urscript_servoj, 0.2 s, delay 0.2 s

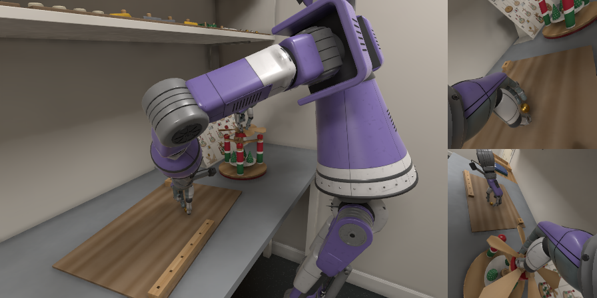R joints 76 70 -78 121 76 -47 -2, 400 -187 205, 1 -1 -100, 62 79 -1, 1, tips 15 35 124, 16 57 125, 7 45 62, -10 42 56. L joints 78 60 -114 103 28 -19 49, 403 212 27, 0 0 -100, -81 59 0, 32, tips 15 -23 124, 24 -70 125, 6 -70 125, -10 -40 66. Torso joints 521. Base. Camera -139 780 501, 53 -78 -33, -84 -55 -4
servoj([1.3202, 1.2263, -1.3663, 2.1050, 1.3311, -0.8135, -0.0385]) # right
rq_move(251) # right
set_thumb([0.015, 0.035, 0.124]) # right
set_index([0.016, 0.057, 0.125]) # right
set_middle([0.007, 0.045, 0.062]) # right
set_ring([-0.010, 0.042, 0.056]) # right
servoj([1.3677, 1.0409, -1.9859, 1.7904, 0.4956, -0.3363, 0.8555]) # left
rq_move(171) # left
set_thumb([0.015, -0.023, 0.124]) # left
set_index([0.024, -0.070, 0.125]) # left
set_middle([0.006, -0.070, 0.125]) # left
set_ring([-0.010, -0.040, 0.066]) # left
set_torso([0.521])
set_base([0.000, 0.000, 0.0000])

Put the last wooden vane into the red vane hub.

servoj([1.3198, 1.2264, -1.3665, 2.1043, 1.3314, -0.8127, -0.0393]) # right
rq_move(255) # right
set_thumb([0.015, 0.040, 0.122]) # right
set_index([0.016, 0.053, 0.123]) # right
set_middle([0.007, 0.045, 0.063]) # right
set_ring([-0.010, 0.043, 0.056]) # right
servoj([1.3528, 1.0369, -1.9758, 1.7819, 0.4827, -0.3336, 0.8615]) # left
rq_move(188) # left
set_thumb([0.015, -0.028, 0.124]) # left
set_index([0.024, -0.067, 0.125]) # left
set_middle([0.006, -0.067, 0.125]) # left
set_ring([-0.010, -0.041, 0.065]) # left
